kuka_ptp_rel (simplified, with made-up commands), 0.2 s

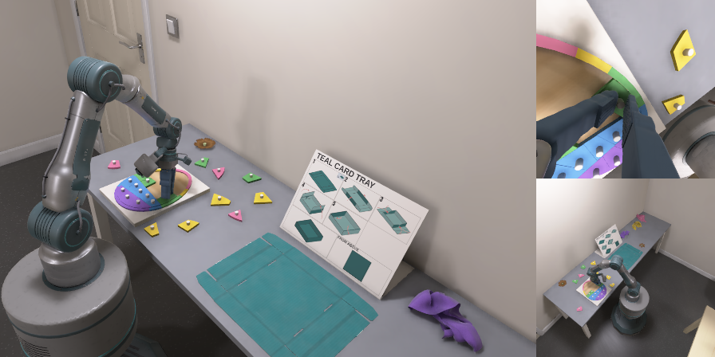R joints 4 25 115 -7 57 -105, 433 -57 796, -30 -8 -95, -92 -25 31, 14. Torso joints 21. Base. Camera -598 -843 1768, 76 29 -57, 39 -92 5

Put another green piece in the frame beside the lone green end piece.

PTP_REL {A1 0.05, A2 -1.20, A3 -0.66, A4 0.13, A5 1.85, A6 -0.30}
